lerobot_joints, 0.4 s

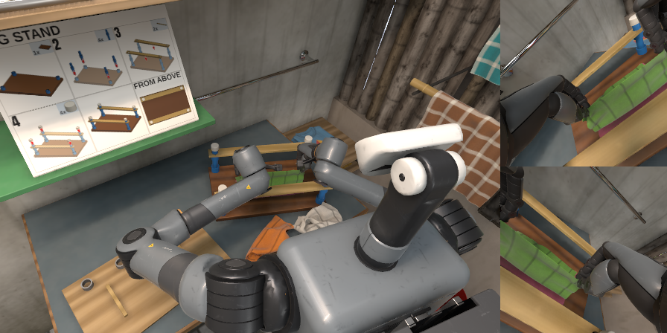R joints 17 46 -34 127 13 -85 60, 541 -191 928, 8 -1 -100, 99 -14 9, 0, tips 15 39 122, 24 49 125, 6 49 124, -13 48 121. L joints 48 40 -62 113 24 -74 64, 572 1 927, 8 -2 -100, -96 26 -9, 0, tips 17 -47 122, 25 -59 124, 6 -55 125, -13 -51 121. Torso joints 655. Base. Camera -119 312 1730, 64 -30 -71, -36 -93 7
{"right_j1.pos": 16.8, "right_j2.pos": 46.1, "right_j3.pos": -33.5, "right_j4.pos": 126.7, "right_j5.pos": 13.0, "right_j6.pos": -84.9, "right_j7.pos": 59.8, "right_grip.pos": 0, "right_thumb_x.pos": 14.9, "right_thumb_y.pos": 39.2, "right_thumb_z.pos": 122.5, "right_index_x.pos": 23.7, "right_index_y.pos": 49.2, "right_index_z.pos": 124.5, "right_middle_x.pos": 5.6, "right_middle_y.pos": 49.3, "right_middle_z.pos": 124.3, "right_ring_x.pos": -12.6, "right_ring_y.pos": 47.7, "right_ring_z.pos": 121.2, "left_j1.pos": 48.1, "left_j2.pos": 40.2, "left_j3.pos": -62.0, "left_j4.pos": 113.2, "left_j5.pos": 23.9, "left_j6.pos": -73.7, "left_j7.pos": 64.3, "left_grip.pos": 0, "left_thumb_x.pos": 16.6, "left_thumb_y.pos": -47.2, "left_thumb_z.pos": 122.3, "left_index_x.pos": 24.6, "left_index_y.pos": -58.7, "left_index_z.pos": 123.9, "left_middle_x.pos": 5.6, "left_middle_y.pos": -54.9, "left_middle_z.pos": 125.3, "left_ring_x.pos": -13.0, "left_ring_y.pos": -51.4, "left_ring_z.pos": 121.3, "t1.pos": 655.4, "forward.pos": 0.0, "left.pos": 0.0, "turn_left.pos": 0.0}

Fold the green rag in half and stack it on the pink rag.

{"right_j1.pos": 17.0, "right_j2.pos": 46.8, "right_j3.pos": -33.7, "right_j4.pos": 128.1, "right_j5.pos": 14.9, "right_j6.pos": -86.9, "right_j7.pos": 60.3, "right_grip.pos": 0, "right_thumb_x.pos": 20.7, "right_thumb_y.pos": 65.2, "right_thumb_z.pos": 110.3, "right_index_x.pos": 22.7, "right_index_y.pos": 31.3, "right_index_z.pos": 116.5, "right_middle_x.pos": 5.6, "right_middle_y.pos": 41.9, "right_middle_z.pos": 120.2, "right_ring_x.pos": -12.9, "right_ring_y.pos": 47.6, "right_ring_z.pos": 121.2, "left_j1.pos": 48.0, "left_j2.pos": 40.5, "left_j3.pos": -61.6, "left_j4.pos": 114.5, "left_j5.pos": 25.8, "left_j6.pos": -75.5, "left_j7.pos": 64.0, "left_grip.pos": 0, "left_thumb_x.pos": 20.8, "left_thumb_y.pos": -71.8, "left_thumb_z.pos": 109.4, "left_index_x.pos": 23.0, "left_index_y.pos": -45.5, "left_index_z.pos": 118.7, "left_middle_x.pos": 5.6, "left_middle_y.pos": -44.3, "left_middle_z.pos": 120.7, "left_ring_x.pos": -12.7, "left_ring_y.pos": -51.4, "left_ring_z.pos": 121.3, "t1.pos": 655.4, "forward.pos": 0.0, "left.pos": 0.0, "turn_left.pos": 0.0}
